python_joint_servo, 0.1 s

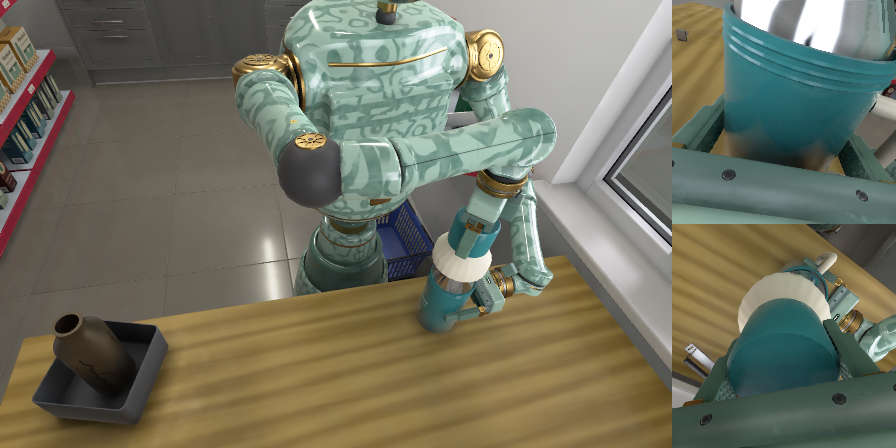R joints 104 9 -87 94 -120 115 -167, 411 22 316, 0 -2 -100, -56 83 -1, 73. L joints 30 27 -45 76 144 -83 106, 397 37 89, -21 -96 -17, -98 21 0, 93. Torso joints 377. Base. Camera 716 -397 817, -61 30 -73, 39 92 5
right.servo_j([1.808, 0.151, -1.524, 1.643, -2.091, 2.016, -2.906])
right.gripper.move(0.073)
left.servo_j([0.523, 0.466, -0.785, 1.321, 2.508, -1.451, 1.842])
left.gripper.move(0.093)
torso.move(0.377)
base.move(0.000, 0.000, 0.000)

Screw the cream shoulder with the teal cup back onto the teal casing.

right.servo_j([1.730, 0.099, -1.552, 1.647, -2.131, 1.946, -2.830])
right.gripper.move(0.063)
left.servo_j([0.525, 0.467, -0.787, 1.324, 2.502, -1.448, 1.845])
left.gripper.move(0.087)
